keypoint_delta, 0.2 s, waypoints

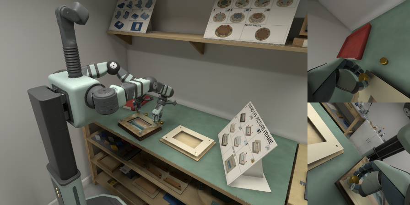R 25 688 1128, 0 100 1, -63 1 -78, 19, tips 12 23 104, 20 55 105, 5 55 105, -8 36 47. L -121 688 1287, 0 100 0, 42 0 -91, 19, tips 13 -23 104, 20 -55 105, 5 -55 105, -9 -36 47. Base. Camera 1617, 0 43 90, 100 1 0

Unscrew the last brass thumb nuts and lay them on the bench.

R499499500490501487510500508t501516495i499492498m500493497r500500500 L499499499495500513506500485t501483494i499508498m500508496r500500501 B500500500
